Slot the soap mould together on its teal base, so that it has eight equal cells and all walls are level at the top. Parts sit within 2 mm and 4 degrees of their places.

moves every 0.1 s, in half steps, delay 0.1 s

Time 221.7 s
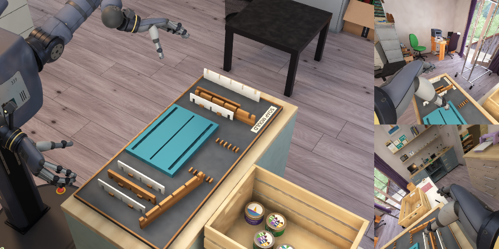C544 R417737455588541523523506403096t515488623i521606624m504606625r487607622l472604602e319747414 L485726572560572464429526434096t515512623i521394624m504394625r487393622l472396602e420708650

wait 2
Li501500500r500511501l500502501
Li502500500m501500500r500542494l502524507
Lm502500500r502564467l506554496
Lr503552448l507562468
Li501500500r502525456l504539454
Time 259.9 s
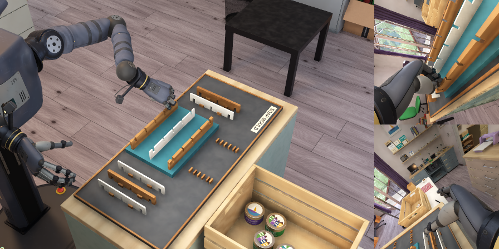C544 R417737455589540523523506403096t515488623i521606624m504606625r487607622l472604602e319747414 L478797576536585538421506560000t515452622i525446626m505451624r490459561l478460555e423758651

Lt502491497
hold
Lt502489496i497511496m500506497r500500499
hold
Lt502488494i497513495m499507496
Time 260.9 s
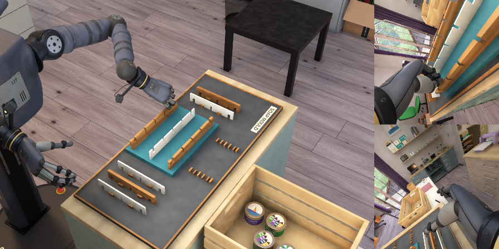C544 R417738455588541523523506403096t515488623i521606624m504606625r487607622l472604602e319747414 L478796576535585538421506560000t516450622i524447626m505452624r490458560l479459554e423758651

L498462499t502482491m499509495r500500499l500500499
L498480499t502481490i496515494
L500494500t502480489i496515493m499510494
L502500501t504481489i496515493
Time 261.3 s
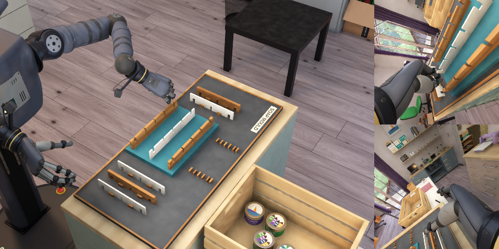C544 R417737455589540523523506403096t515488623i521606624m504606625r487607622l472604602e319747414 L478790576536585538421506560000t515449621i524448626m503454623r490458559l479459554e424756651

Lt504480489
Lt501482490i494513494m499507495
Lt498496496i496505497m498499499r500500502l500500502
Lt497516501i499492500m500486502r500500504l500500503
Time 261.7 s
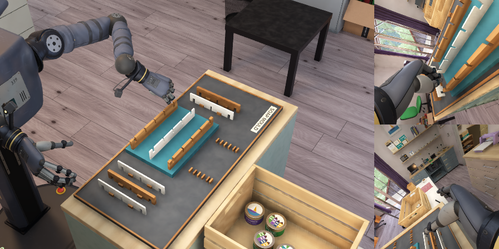C544 R417737455588541523523506403096t515488623i521606624m504606625r487607622l472604602e319747414 L478790576536585538421506560000t516448621i525447626m505455622r490458559l479459553e424756651

Lt498526502i502486501m500483503r500501504l500501504
Li502487501m500482504l500500503
Lt498517503i500491501m500488503r500500502l500500502
Li499497500r500500502l500500502
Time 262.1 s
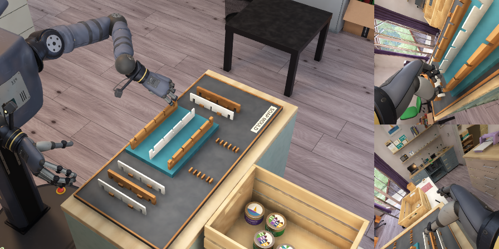C544 R417737455588541523523506403096t515488623i521606624m504606625r487607622l472604602e319747414 L478790576536585538421506560020t514471623i526434626m505437625r490459563l478460558e424756651

Lt500501501
L500506500r500500502
L501518503497500501500t501499500i499501499r500501501l501501500
L500532504497500503500m501500499l501501501
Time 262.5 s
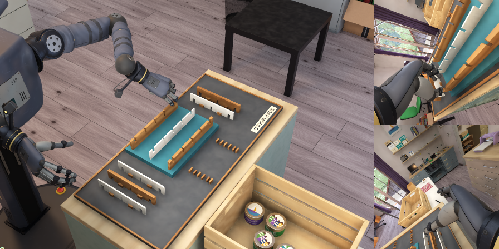C544 R417737455588541523523506403096t515488623i521606624m504606625r487607622l472604602e319747414 L478791576536585538421506560026t514474624i525433626m505434626r490459565l478460559e424756651

L500544504498500504500
L498548504t501499501
L499542502
L500530500t500496500i500505500m500504500
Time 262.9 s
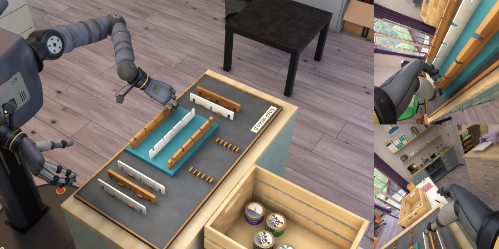C544 R417737455588541523523506403096t515488623i521606624m504606625r487607622l472604602e319747414 L478800577534586537420505560024t515473624i524434625m506434625r490460566l479461560e423757652

L500516500t500495500
L500506500t500495500i500505500m500504500
L501502498t500496500i500505500m500504500
L502500496t500496500i500505500m500504500
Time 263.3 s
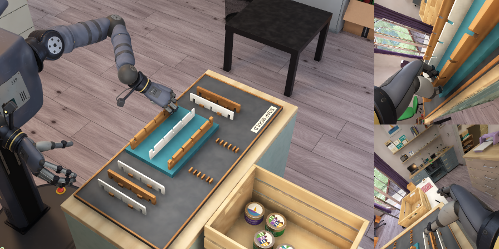C544 R417737455588541523523506403096t515488623i521606624m504606625r487607622l472604602e319747414 L478803577534586537420506560016t515469624i524438625m506437625r490460566l479461560e422758652

Lt500496500i500505500m500504500
L503500499t500501500i500505500m500505500
Lt500501500i500506500m500504500
L502502501i499500499m500505500
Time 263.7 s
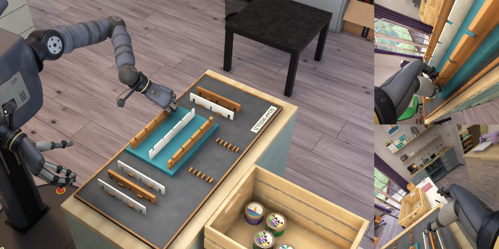C544 R417737455588541523523506403096t515488623i521606624m504606625r487607622l472604602e319747414 L479804576534586537420506560009t515467625i524444626m506443625r490460566l479461560e422759652

L500504500i499499499m500505500
Lt500498499i499500499m500501500
Lt501491497i499506499m500502498l500500499
Lt501485495i499509498m499505496r500500497l500500497
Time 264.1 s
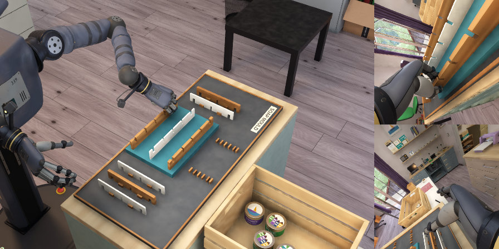C544 R417737455588541523523506403096t515488623i521606624m504606625r487607622l472604602e319747414 L479804576534586537420506560008t515468625i524444625m506445626r490460566l479461560e422759651

Lt502481494i498511497m499508496
Lr500500497l501500497
L500500500r500500497l501499497
L503502499501500503500
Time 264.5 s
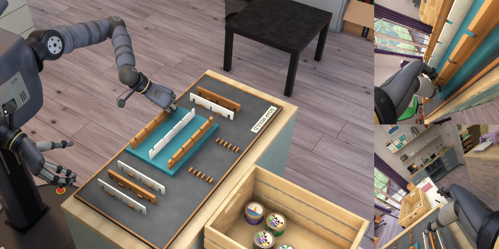C544 R417737455588541523523506403096t515488623i521606624m504606625r487607622l472604602e319747414 L479804576534586537420506560005t515466624i524446626m506446625r491460563l479461557e422759651

L503502497503500503500r500500497l500500498e508500493
Lr500500497l500500498e504500495
hold
Lr499499498l500499498
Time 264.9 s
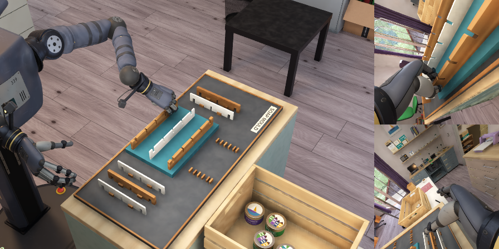C544 R417737455588541523523506403096t515488623i521606624m504606625r487607622l472604602e319747414 L479804576533586538420504560005t515466624i524446626m506446625r491460559l479460554e423759650

hold
Lt501490497i499506498m500505498r500500499
L500500500t500498500i500501500m500501500r501501501l500501501
L500498500t500501500i500499500m500499500
Lt500502500i500497500m500497500r500500501
Lt500503499i500496499m500496499
Lt500505500i499493500m500493500r500500501l500500501
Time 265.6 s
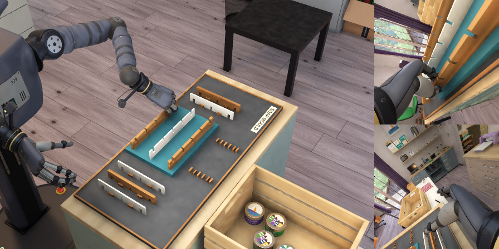C544 R417737455588541523523506403096t515488623i521606624m504606625r487607622l472604602e319747414 L479804576533586538420504560009t515468625i524444626m506444626r491461559l478460553e423759650

Lt500504500i500493500r500500502l500500503
Lt501500500i500496500m500497500r499499505l500500504
L500484500t501500500i500496500m500497500
L500462500i500498500l501501503
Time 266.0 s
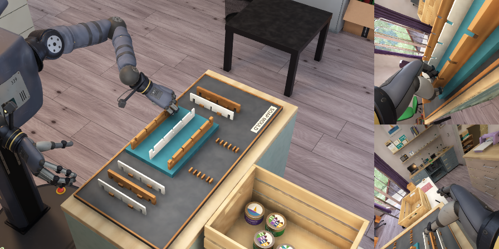C544 R417737455588541523523506403096t515488623i521606624m504606625r487607622l472604602e319747414 L479804576533586538420504560019t515472624i524437626m506438625r491460561l478461556e423759650

L506452505494492499500r500500502l500500502
L518454513486480498500r500500502
L534466522477468496500r500500502l500500501
L546480529469458495500
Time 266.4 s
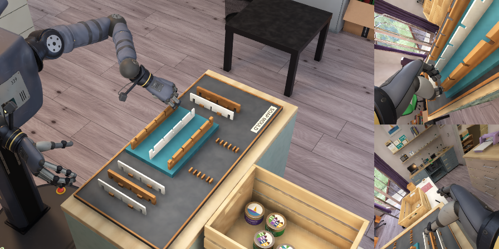C544 R417737455588541523523506403096t515488623i521606624m504606625r487607622l472604602e319747414 L480796576532588536418506557021t515471624i524435626m506436625r490460564l478461559e424756651

L551492534466452493500
L552498535466450493500
L552502535464450493500
L551504534465450491500
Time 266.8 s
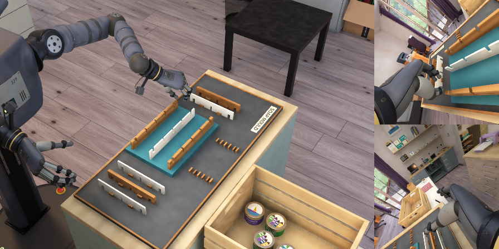C544 R417737455588541523523506403096t515488623i521606624m504606625r487607622l472604602e319747414 L491793583525594523404520520021t515472624i524435626m506435625r490460566l478461560e423756652

L551504534467452492500
L551506534466452493500
L551506534464450493500e507524485
L548506535464450493500
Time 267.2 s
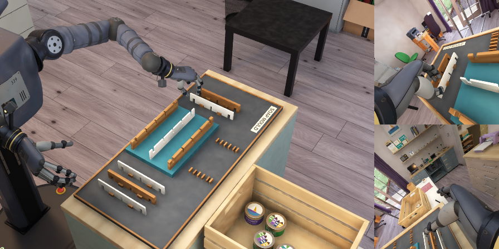C544 R417737455588541523523506403096t515488623i521606624m504606625r487607622l472604602e319747414 L503794590524597506406525477021t515472624i524435626m506435625r490460566l478461560e423761650

L548506535466450493500
L549506533466450493500
L547508532467452492500
L543512530468456492500
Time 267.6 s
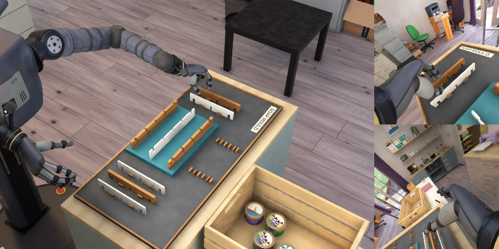C544 R417737455588541523523506403096t515488623i521606624m504606625r487607622l472604602e319747414 L514795597530595490423518438021t515472624i524435626m506435625r490460566l478461560e425768645

L533516524476464496500
L522518514484476497500
L510514507493488497500
L504504502
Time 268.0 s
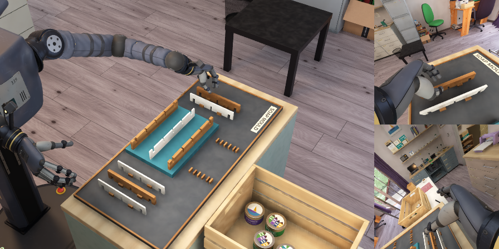C544 R417737455588541523523506403096t515488623i521606624m504606625r487607622l472604602e319747414 L521798602538591481444506418021t515472624i524435626m506435625r490460566l478461560e427774639

hold
hold
L500518500
L500538500
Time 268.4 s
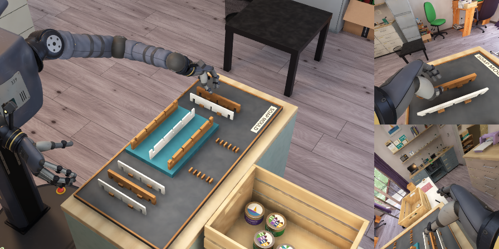C544 R417737455588541523523506403096t515488623i521606624m504606625r487607622l472604602e319747414 L522799602539590481445506417021t515472624i524435626m506435625r490460566l478461560e427774639

L500542500500502500500
L500536500t500496500i500506500m500505500
L500522500t500495500
L500510500i500507500m500505500
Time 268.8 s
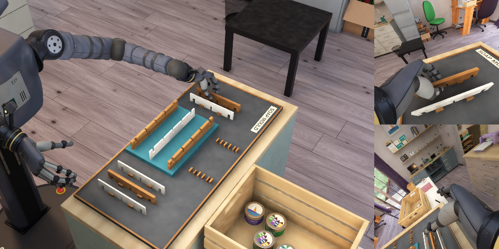C544 R417737455588541523523506403096t515488623i521606624m504606625r487607622l472604602e319747414 L522808602539590481444506417017t515470624i524438626m506438626r490460566l478461560e425777639

L500502500t500496500i500507500m500506500
Lt500496500i500507500m500505500
Lt499498500i500507499m500506500
Lt500496498i499504498m500501498
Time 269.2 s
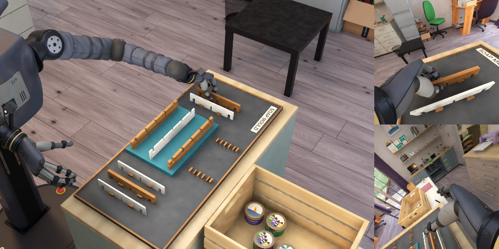C544 R417737455588541523523506403096t515488623i521606624m504606625r487607622l472604602e319747414 L522808602539590481444506417008t515467625i525445627m506444626r490460566l478461560e425778639

Lt501488496i498505497m500503497r500500498l501500498
Lt502481493i497507496m500505496r500500497
Li498508497m499506497l501499497
Li498510496m499506497r500500497
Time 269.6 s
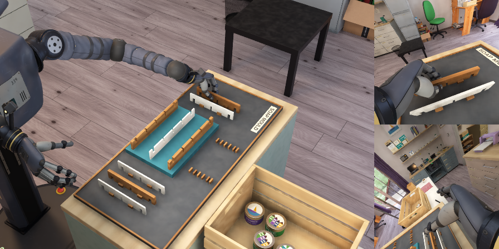C544 R417737455588541523523506403096t515488623i521606624m504606625r487607622l472604602e319747414 L522809602539590481444506417005t515465624i524445626m507444624r490460564l479461558e425778639

Lt501490497i499508498m499504499r500500497l501500497
Lt501489497i498508497m500505498l500500498
L499488502t501488496r500500497l500500498
L499468502l500500498
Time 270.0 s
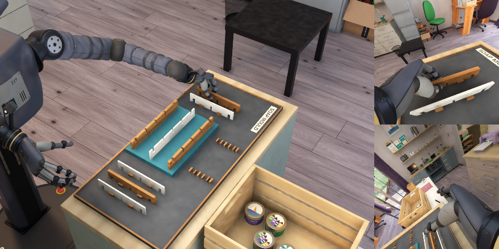C544 R417737455588541523523506403096t515488623i521606624m504606625r487607622l472604602e319747414 L522808602539590481444506417006t515465624i524445626m506444625r490460561l479460555e425778639

L494450495t502487496r500499497l500499498e508478506
L481442483t502488497i499507498m500503499l500499498
L464444464t502487496i498507497m499504498r500499498l500499498
L445452442t502485495i498509497m499505498r500499498
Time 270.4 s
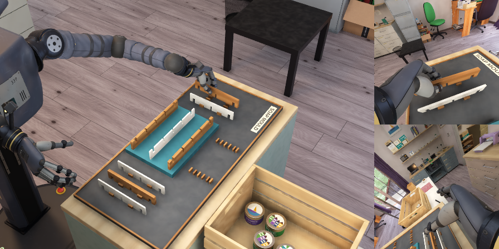C544 R417737455588541523523506403096t515488623i521606624m504606625r487607622l472604602e319747414 L519798600539590481444506417006t515465624i524445626m507444625r490459558l478459552e426774639

L433462430t502484494i498510496m499507497l500499499
L428470426r499499499
L430478427r499498499e514516469
L433486430e516516465
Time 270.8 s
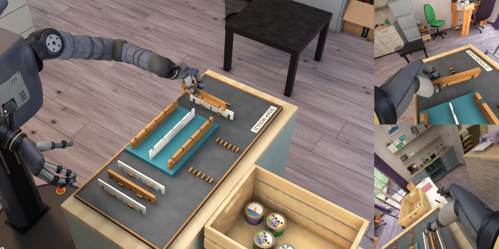C544 R417737455588541523523506403096t515488623i521606624m504606625r487607622l472604602e319747414 L505790585539590481444506417005t515465624i525446626m506444625r490458556l478458551e428776636

L444500444499500502500e510518467
L465514465
L484516482
L494510495t503486495i497508497m500505497
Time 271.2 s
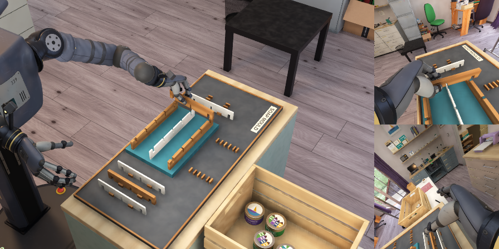C544 R417737455588541523523506403096t515488623i521606624m504606625r487607622l472604602e319747414 L495790575539590481445506417005t515465624i525446626m506444625r490457556l478458551e430780630

Lt502489496i498507497m500504498
L500500500
hold
L501502498498496499500
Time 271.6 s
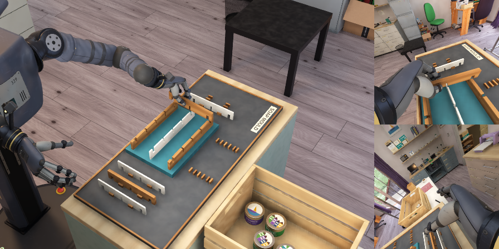C544 R417737455588541523523506403096t515488623i521606624m504606625r487607622l472604602e319747414 L495791574538590481444506417006t515466624i524446625m506444625r490457556l478458551e429781629

L502506501496492498500
L502512501496494498500
L500518500
L498522499
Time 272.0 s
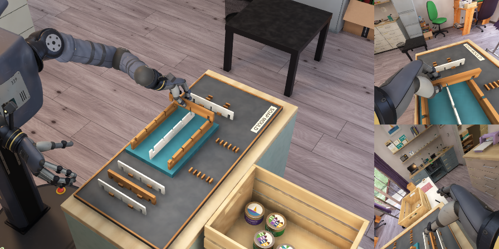C544 R417737455588541523523506403096t515488623i521606624m504606625r487607622l472604602e319747414 L495793574540590480448504415006t515466624i525446625m506444625r490457556l478458551e429782629

L500524500
L500526500
L500524500t503487496
L500516500t503488497
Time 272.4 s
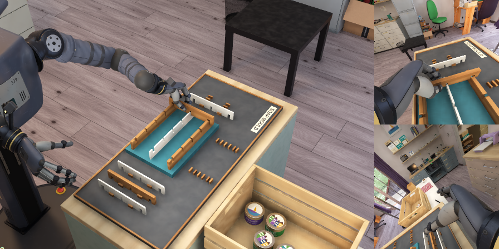C544 R417737455588541523523506403096t515488623i521606624m504606625r487607622l472604602e319747414 L495798574540589480448505415006t515465624i525446625m506444625r490457556l478458551e427784629

hold
Lt502486496i497508497
Lt502488496i498507497
Lt503486495i498508497
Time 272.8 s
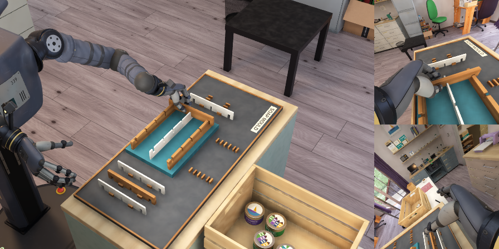C544 R417737455588541523523506403096t515488623i521606624m504606625r487607622l472604602e319747414 L495800574540589480448505415006t515465624i524446625m506444625r490457556l478458551e426784630

L499500497t503484495i498509497m500506498
L497502497502498501500t503483494m500506497
L497502497t503486496
L499502497501500503500t503489497i498509497m499505498
L500504500t503487496i497510496m499506497
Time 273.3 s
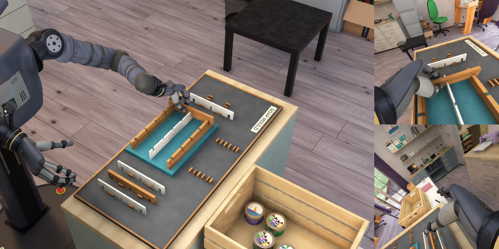C544 R417737455588541523523506403096t515488623i521606624m504606625r487607622l472604602e319747414 L494800574540590481448505414005t516464624i524445626m507444625r490457556l478458551e427785629

L505504504t503486495i497511496m499507497
L507504503502500501500t503484494m500508496
L507504503t503486495i498509496m500506497
L504506500501500503500t503484494
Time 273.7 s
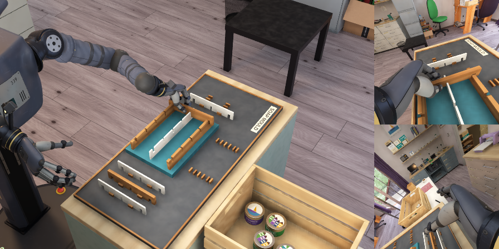C544 R417737455589541523523506403096t515488623i521606624m504606625r487607622l472604602e319747414 L495800575539590481448505415005t515465624i524446626m506445625r490457556l478458551e427784629

L499506497t503483494
L497512497i498509497
L498522499m499507497e496502505
L498526499e496502505
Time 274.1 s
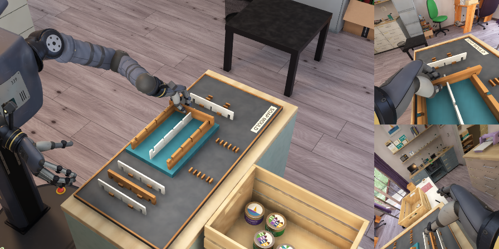C544 R417737455588541523523506403096t515488623i521606624m504606625r487607622l472604602e319747414 L495801574538591482448505415005t516464624i524445626m506444625r490457556l478458551e427785628

L500522500
hold
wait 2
L500508500t500493498i499506498m500504498
L500502500t499500500i500501500m500501500
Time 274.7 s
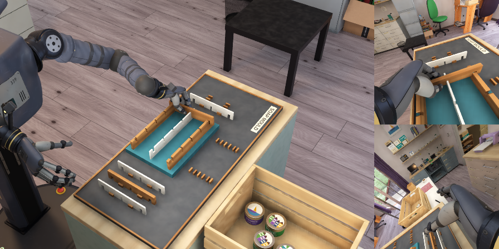C544 R417737455589540523523506403096t515488623i521606624m504606625r487607622l472604602e319747414 L495803574539590482448505415005t517464624i524445626m506443625r490457556l478458551e426785629

L500502500t500502500i500499500m500499500
Lt500502500i500497500m500497500
Lt500503500i500496500m500496500
Lt500503500m500496500
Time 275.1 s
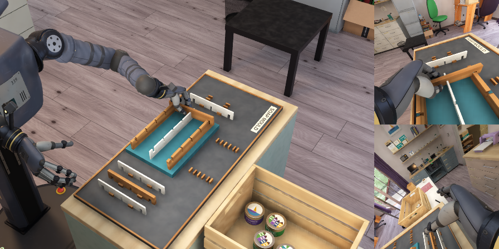C544 R417737455588541523523506403096t515488623i521606624m504606625r487607622l472604602e319747414 L495803574538591482448505415008t517466624i524443626m506442626r490457556l478458551e426785629

Li499496500m500497500r500501501l500500501
L500498500t499500500i499496499r500502504l501502503
L500482500m500499500l500501503
L500462500t499500500r500502506l501502505
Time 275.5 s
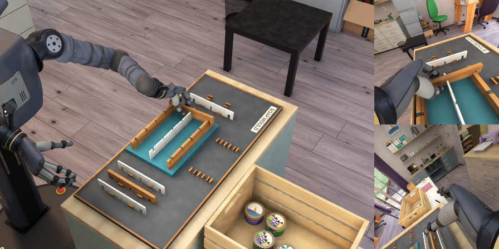C544 R417737455588541523523506403096t515488623i521606624m504606625r487607622l472604602e319747414 L494803574538591482448505415016t517469624i523439626m506438625r490458557l478459552e427785629

L503436499r500500504l500500503
L504418495t499497500i500504500m500504500r500501506l501501505e534460493
L513416491499502497500m500505500e545430503
L524428485498502495500i500505500m500505500e542424504
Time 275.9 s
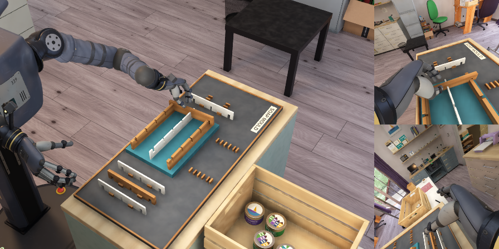C544 R417737455588541523523506403096t515488623i521606624m504606625r487607622l472604602e319747414 L495790574538591482448505415016t516468624i523437625m506438625r490459563l478460557e431780627

L537464477496502494500t500497501i500505500m500505500e529458489
L548502467497504492500t500497501i500505500m500505500e516494474
L552534462497504492500t500496500i500505500m500505500e507516470
L551546464495504491500t500494500i500505500m500505500e503520473
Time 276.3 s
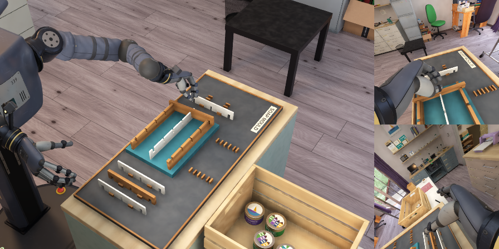C544 R417737455588541523523506403096t515488623i521606624m504606625r487607622l472604602e319747414 L503782569541589480447506416006t515465625i523444626m506445626r490460566l479461559e438771625

L537546475496504494500t500494500i500505500
L519534487498502495500t500495500
L507518494t501489496i499507498m500505497r500500499l500500499
L501506498t502483493i498509496m499508495r500500497l500500498
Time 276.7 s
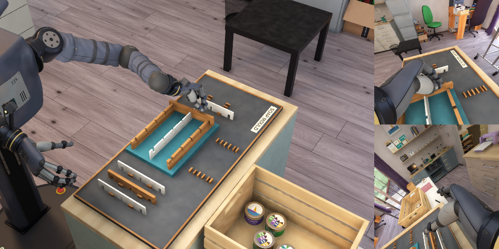C544 R417737455588541523523506403096t515488623i521606624m504606625r487607622l472604602e319747414 L511790563545586477445506417000t515459625i524449626m506449626r490460566l479461559e438774621

Lt502481492i497509496m499509495l501500497
Lt502483493m499508496r500500497l501499497
L500500500t501489496i498506498m500505498r500500497
L500510500t501498499i500502499m501501499r500500497l501499498
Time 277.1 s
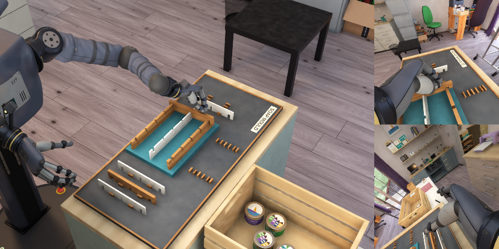C544 R417737455588541523523506403096t515488623i521606624m504606625r487607622l472604602e319747414 L511791563545586476445506417000t515456624i523450625m505451625r490460563l479461557e438775621

L500524500t500499499i501501499m500501500r500500497l500500498
L500528500m499500500r500499498l500499498
L502530501m499500501l500500499
L500536500r500499500
